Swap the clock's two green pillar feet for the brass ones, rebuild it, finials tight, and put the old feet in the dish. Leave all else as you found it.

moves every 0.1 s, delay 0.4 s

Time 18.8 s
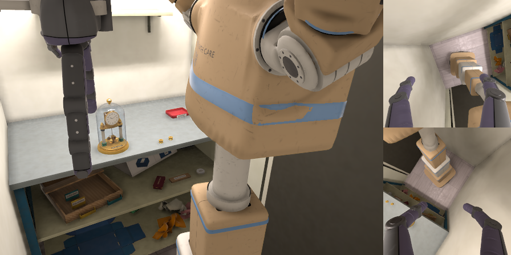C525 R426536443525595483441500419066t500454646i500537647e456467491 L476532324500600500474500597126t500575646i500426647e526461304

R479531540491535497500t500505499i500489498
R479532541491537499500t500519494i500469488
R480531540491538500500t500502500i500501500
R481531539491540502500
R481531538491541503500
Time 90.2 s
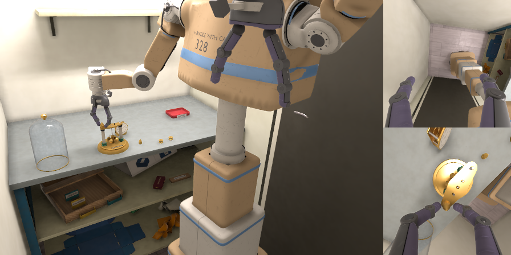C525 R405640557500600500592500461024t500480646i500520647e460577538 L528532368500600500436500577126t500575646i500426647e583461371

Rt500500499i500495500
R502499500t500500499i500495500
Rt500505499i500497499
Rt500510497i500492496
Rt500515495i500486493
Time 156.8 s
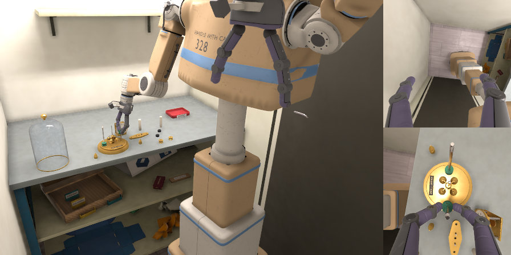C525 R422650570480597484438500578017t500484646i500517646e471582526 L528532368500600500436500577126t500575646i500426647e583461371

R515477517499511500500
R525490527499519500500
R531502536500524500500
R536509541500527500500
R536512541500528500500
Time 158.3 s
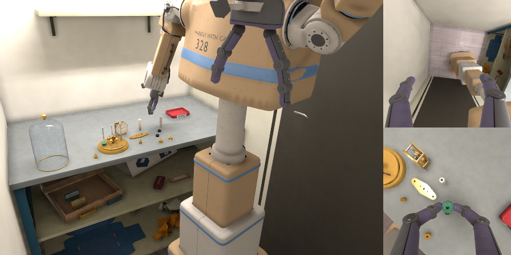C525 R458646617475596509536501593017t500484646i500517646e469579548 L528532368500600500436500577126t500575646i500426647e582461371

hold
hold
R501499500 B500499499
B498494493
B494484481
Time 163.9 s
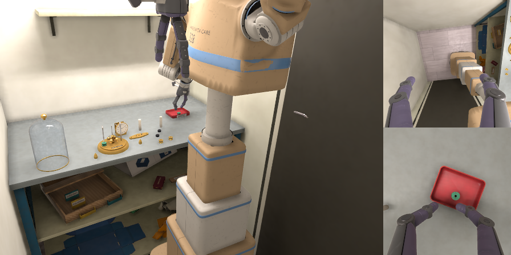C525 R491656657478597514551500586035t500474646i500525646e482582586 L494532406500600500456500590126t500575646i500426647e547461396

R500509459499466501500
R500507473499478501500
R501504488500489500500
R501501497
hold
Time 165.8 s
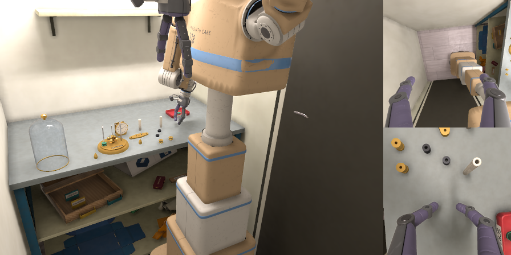C525 R488662620477597489457500590035t500474646i500525646e483584564 L497531403500600499453501588126t500575646i500426647e551461393

B514539545
R500502506499500500500 B509525529
hold
hold
hold
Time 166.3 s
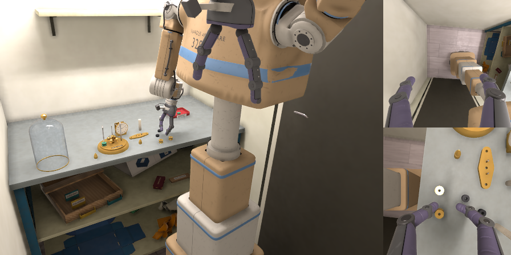C525 R473661582479597486440499580035t500474646i500525646e478584529 L524533369500600501437499578126t500575646i500426647e578461373

hold
hold
hold
hold
R501499502
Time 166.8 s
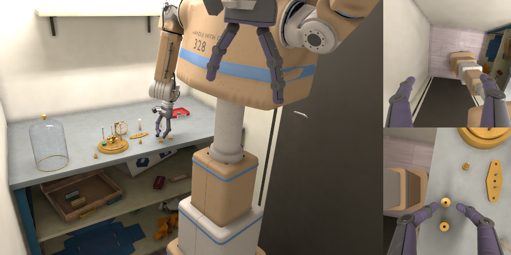C525 R471662580480597484439500579035t500474646i500525646e478584525 L526532369500600500436500577126t500575646i500426647e580461371

hold
hold
R500504500
R500510499
R500515500
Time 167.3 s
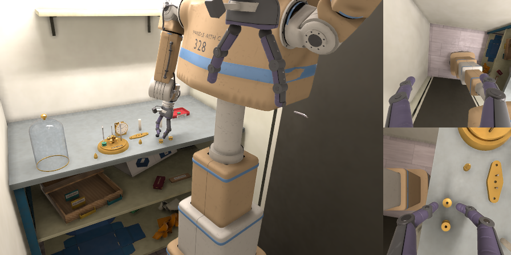C525 R472662579479597484439500579035t500474646i500525646e478584525 L526532368500600500436500577126t500575646i500426647e580461371

R500516501
R500513501
R500508500
hold
hold
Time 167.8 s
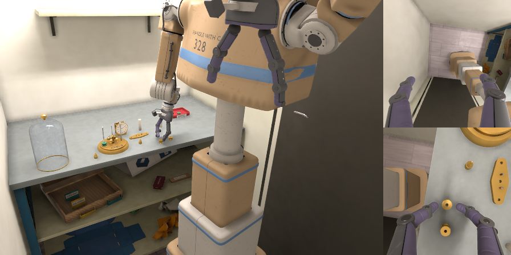C525 R471667579479597484439500579035t500474646i500525646e480584527 L526532368500600500436500577126t500575646i500426647e580461371

hold
hold
hold
R501499500
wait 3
Rt500505500i500496500
hold
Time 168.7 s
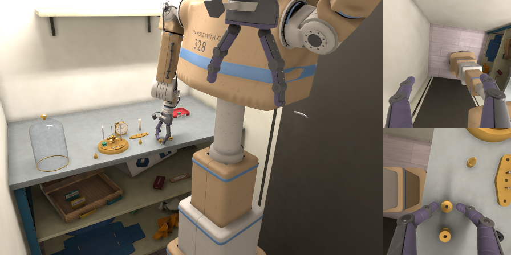C525 R471669579479597484439500579035t500474646i500525646e480585527 L526532368500600500436500577126t500575646i500426647e580461371

Rt500506500i500496500
Rt500505500i500496500
Rt500505500i500496500
Rt500506500i500496500
Rt500501500i500499500
Rt500506497i500490497
Rt500512494i500481492
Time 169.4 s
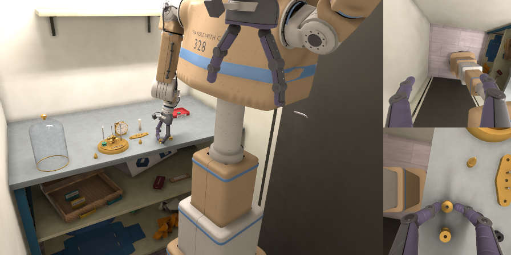C525 R471669579479597484439500579022t500482646i500520646e480585527 L526532368500600500436500577126t500575646i500426647e580461371

Rt500516492i500476489
R501495500t500515493i500477490
R500488500t500515493i500477490
R491479499t500515494
R478471498
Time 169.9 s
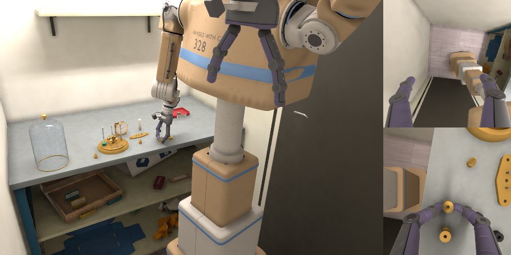C525 R471669579479597484439500579017t500485646i500518646e480585527 L526532368500600500436500577126t500575646i500426647e580461371

R466467497
R459466495
R456468494
R455469495
R455469495
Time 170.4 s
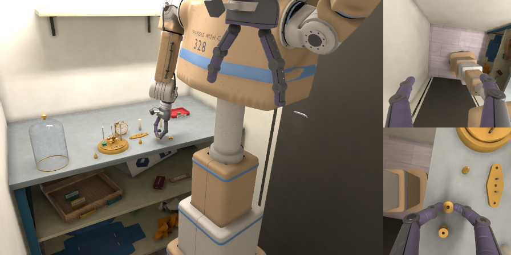C525 R465660578480597485439500579017t500485645i500518646e477583522 L526532368500600500436500577126t500575646i500426647e580461371

R456469495
R455471495
R454473495499499501500
R463482496
R473493497
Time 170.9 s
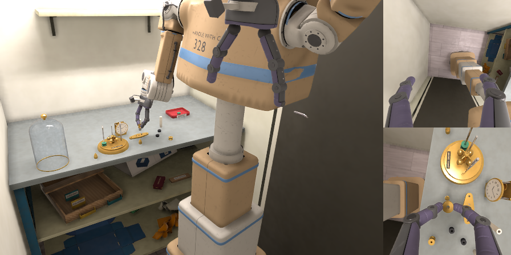C525 R442644574480597485439500579017t500485645i500518646e476583520 L526532368500600500436500577126t500575646i500426647e580461371

R487501499
R495502500
hold
hold
hold
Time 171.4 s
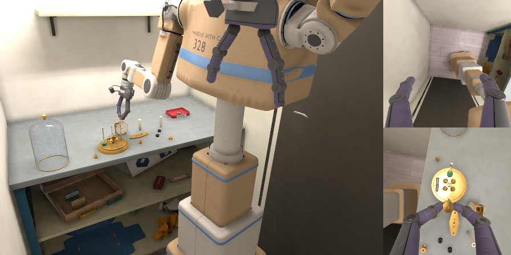C525 R423635571480597484438500578017t500485645i500518646e473583524 L526532368500600500436500577126t500575646i500426647e581461371

R502501499
R503503498
R503505499
R502505500
R501504501
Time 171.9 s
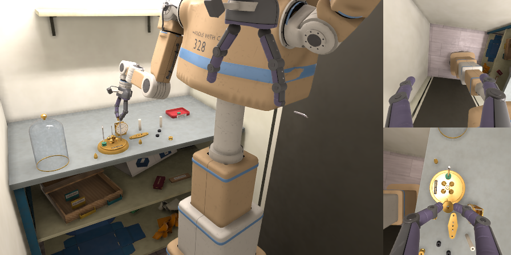C525 R422636570479597484438500578017t500485645i500518646e473583524 L526532368500600500436500577126t500575646i500426647e581461371

R501503501
hold
hold
R501499500
hold
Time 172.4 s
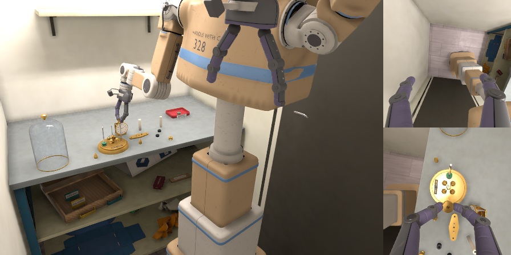C525 R423639570480596484438500578017t500485645i500518646e473583524 L526532368500600500436500577126t500575646i500426647e581461371

R501500500
R501506500
R501513500
R501522500
R501529500
R501531500
R501531500
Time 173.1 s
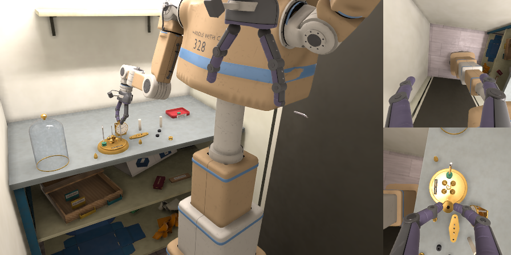C525 R423642570480596484438500578017t500485645i500518646e473583524 L526532368500600500436500577126t500575646i500426647e581461371

R501529500
R501526500
R502519500
R502510500
R501503500
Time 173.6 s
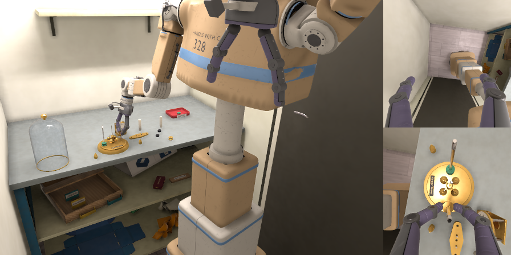C525 R423658570480596483438500578017t500485645i500518646e473583527 L526532368500600500436500577126t500575646i500426647e581461371

hold
R501499500
hold
Rt500511496i500482493
Rt500504499i500494498
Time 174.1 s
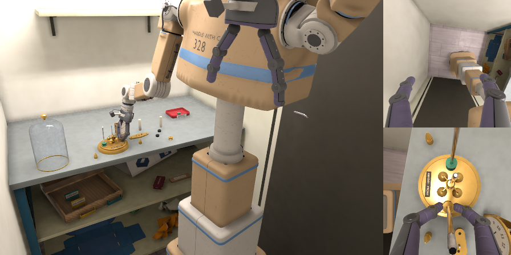C525 R423664570479596484438500578017t500485645i500518646e473583529 L526532368500600500436500577126t500575646i500426647e580461371

Rt500499500i500501500
Rt500497500i500503500
Rt500495500i500504500
Rt500491500i500506500
Rt500491500i500506500
Rt500493500i500504500
R501497501t500498500
R501489501t500501500i500501501
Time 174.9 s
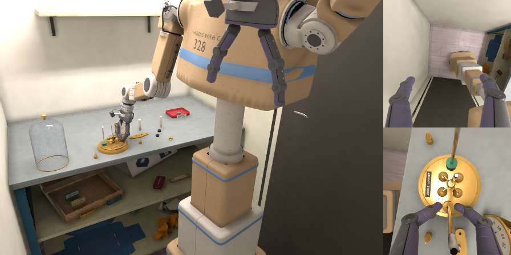C525 R423664570480596484438500578028t500479646i500523646e473583529 L526532368500600500436500577126t500575646i500426647e580461371

R501479500i500498500
R500464500i500498500
R500450500i500498500
R500443500500500499500
R499445499501499498500
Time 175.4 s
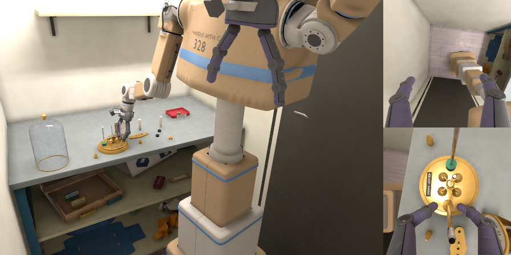C525 R423660570479596484438500578037t500474646i500527647e473583527 L526532369500600500436500577126t500575646i500426647e580461371

R492455495504496494500
R485469491507492490500
R481484488509490488500
R480495487510490488500
R480503486511489488500
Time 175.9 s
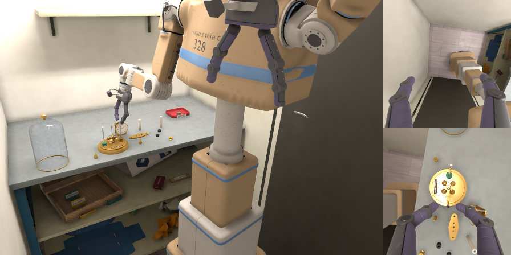C525 R421635569483598487436499577034t500474646i500525646e475583526 L526532368500600500436500577126t500575646i500426647e580461371

R481506486511489489500
R481508486511490490500
R482508487511490490500
R484508489511491492500
R488508491509493494500
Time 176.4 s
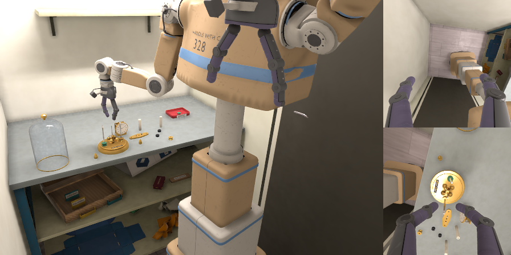C525 R412632562505600506423500564034t500474646i500525646e474583540 L526532368500600500436500577126t500575646i500426647e580461371

R493504495505496497500
R498500498
hold
hold
hold
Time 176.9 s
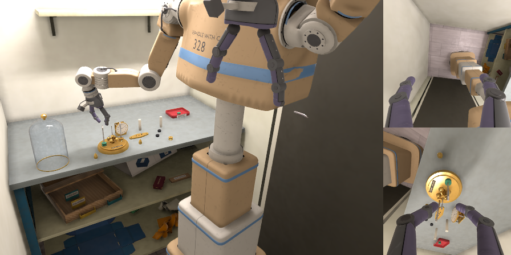C525 R404637557516595525415500553034t500474646i500525646e463578545 L526532368500600500436500577126t500575646i500426647e581461371

hold
R501507500
R501516500
R501525500
R500530500
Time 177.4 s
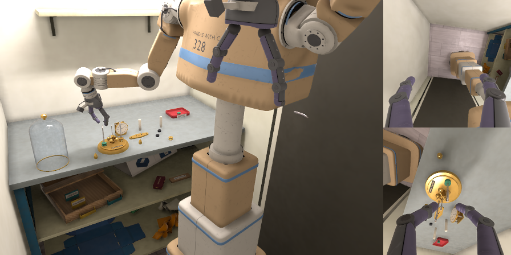C525 R404637556515596525415500553034t500474646i500525646e463578545 L526532369500600500436500577126t500575646i500426647e581461371

R501532501
R501533501
R501532500
R501528499
R501520500
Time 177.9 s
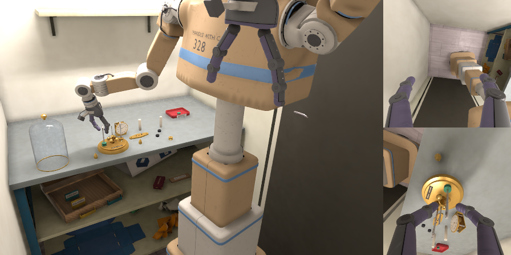C525 R404650557516596525415500553034t500474646i500525647e461577544 L526532368500600500436500577126t500575646i500426647e581461371

R501511500
hold
hold
hold
hold
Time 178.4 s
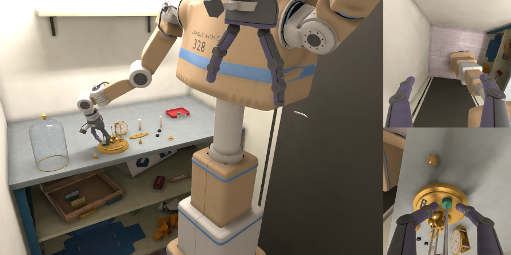C525 R404664557516596525415500553034t500474646i500525647e455574542 L526532368500600500436500577126t500575646i500426647e581461371

hold
hold
R502498499
hold
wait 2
Rt500505500i500495500
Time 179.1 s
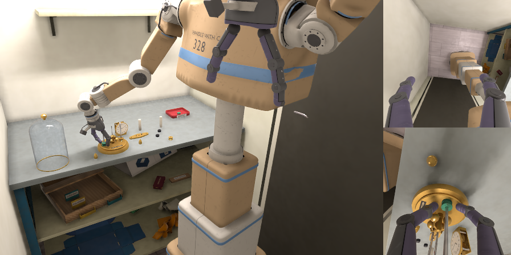C525 R404664556515596525415500553034t500474646i500525647e455575542 L526532368500600500436500577126t500575646i500426647e581461371

hold
Rt500505500i500495500
Rt500505500i500495500
Rt500504500i500495500
Rt500504500i500495500
Rt500503499i500495498
Rt500509496i500486494
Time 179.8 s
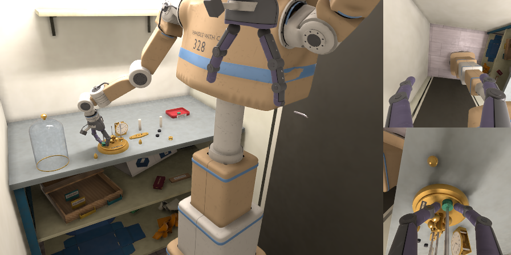C525 R404664556515596525415500553024t500480646i500520647e455575542 L526532369500600500436500577126t500575646i500426647e581461371

Rt500515494i500478490
Rt500516493i500477490
R501494500
R501485500
R501475500i500477490
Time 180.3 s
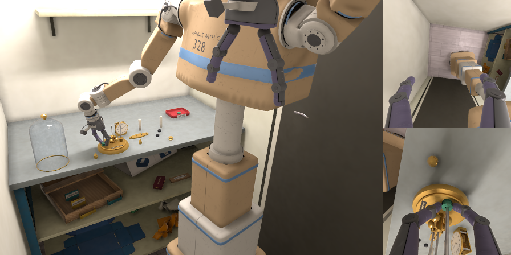C525 R404664556515596525415500553018t500483646i500517646e455575542 L526532369500600500436500577126t500575646i500426647e581461371

R501467501
R501462501
R502461500
R501462500
R501461500
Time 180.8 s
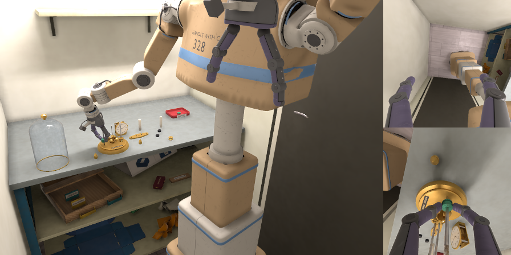C525 R404655556515596525415500553017t500483645i500517646e460577544 L526532369500600500436500577126t500575646i500426647e581461371

R504465505500498499500
R511472514500495499500
R521482525500491499500
R530495535500487500500
R535503542500484500500
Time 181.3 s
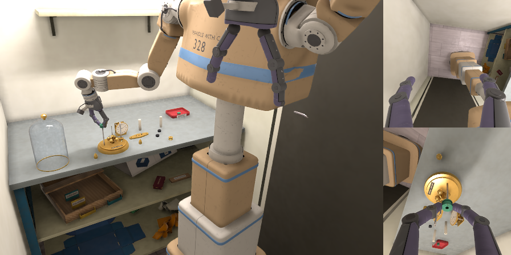C525 R404636557515596525415500552017t500483645i500517646e464579546 L526532368500600500436500577126t500575646i500426647e581461371

R535508543501484500500
R535510542501484500500
R535510542500484500500
R535510543500484500500
R535510543501483500500
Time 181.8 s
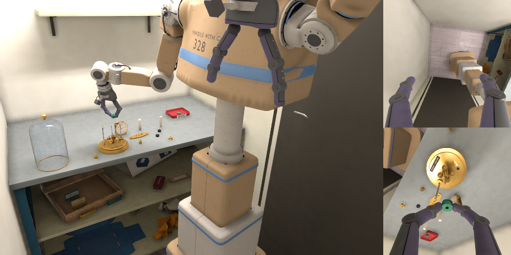C525 R418634576509596527405500531017t500483645i500517646e480582551 L526532369500600500436500577126t500575646i500426647e581461371

R536510544501483500500
R536510544501484500500e517497507
R535510544500484500500
R535509543500483500500
R535509543500483500500
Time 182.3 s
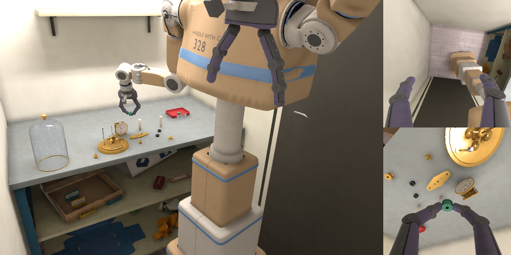C525 R434640599500596529400500502017t500483645i500517646e494583552 L526532369500600500436500577126t500575646i500426647e580461371

R535510543501484500500
R531510537501487500500
R522507526500490500500
R513504515500494500500
R506501507
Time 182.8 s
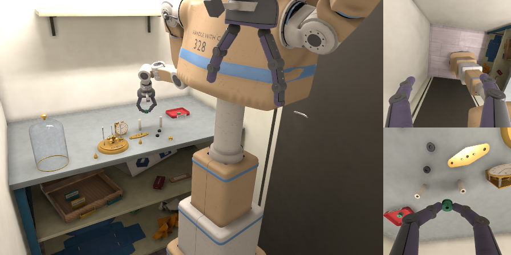C525 R451646622492596528404500472017t500483645i500517646e501579561 L526532369500600500436500577126t500575646i500426647e580461371

hold
hold
hold
B499497497
B496489488
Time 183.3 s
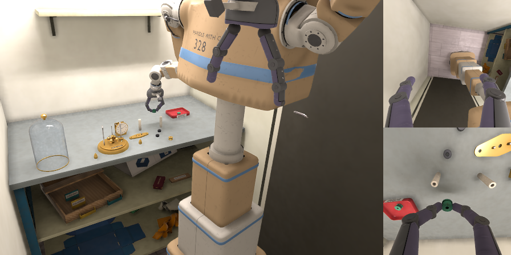C525 R456649630489596527407500463017t500483645i500517646e503575567 L526532369500600500436500577126t500575646i500426647e580461371

B491479475
B487469463
B484461454
B482458451
B482459451
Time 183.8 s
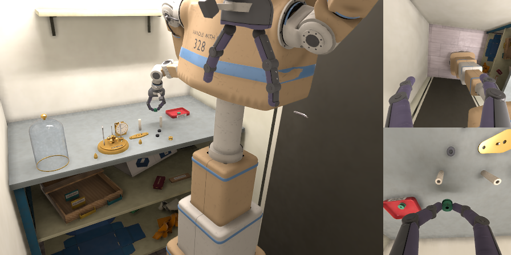C525 R461648636490596528406500466017t500483645i500517646e505575573 L522532372500600501439499579126t500575646i500426647e575461374

B484463456
B488470465
B492480476
B496491490
hold
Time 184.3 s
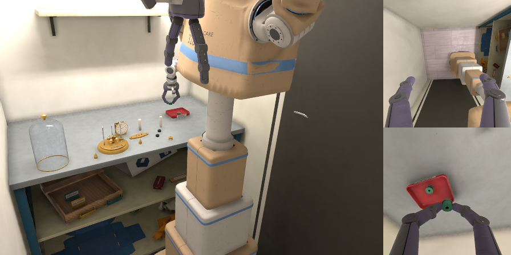C525 R482649670495596528402500482017t500483645i500517646e515575599 L498532401500600500453500588126t500575646i500426647e552461391

hold
hold
hold
hold
hold
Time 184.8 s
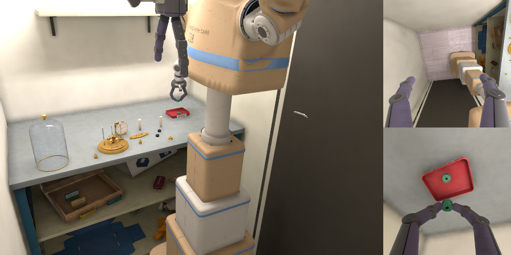C525 R489648677496596529401500486017t500483645i500517646e519575605 L493532406500600500456500590126t500575646i500426647e546462396

hold
hold
R499506499
R497515500
R496525500
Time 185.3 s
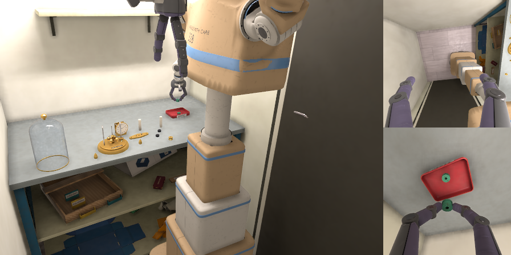C525 R488649677496596529401500486017t500483645i500517646e519575605 L493532407500600500456500590126t500575646i500426647e546461397

R497531500
R499532500
R501529499
R501520499
R501511500
